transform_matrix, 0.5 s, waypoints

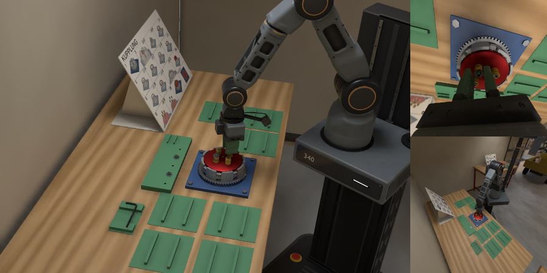R 298 -253 95, 0 0 -100, 59 81 0, 22. Base. Camera 1421 600 1088, -63 -54 -56, -67 74 4
matrix: -0.810 0.586 -0.002 0.298 0.586 0.810 0.003 -0.253 0.003 0.001 -1.000 0.095; gripper: 0.022
base: 0.000 0.000 0.000

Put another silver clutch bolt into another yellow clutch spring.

matrix: -0.991 0.132 -0.002 0.311 0.132 0.991 0.001 -0.280 0.002 0.001 -1.000 0.129
